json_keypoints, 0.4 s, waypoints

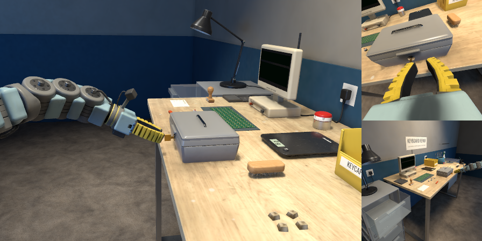R 589 -327 935, 2 -89 -46, -100 -4 3, 25. Base. Camera -221 -243 1250, 93 -17 -31, -17 -98 2
{"arm": {"points": [587.0, -219.9, 990.3, 612.0, -325.7, 934.7, 566.8, -327.4, 936.0]}, "base": [0.0, 0.0, 0.000]}

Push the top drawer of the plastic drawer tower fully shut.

{"arm": {"points": [507.7, -244.8, 1074.4, 541.3, -319.5, 983.9, 497.5, -321.8, 980.2]}, "base": [0.0, -0.1, 0.000]}
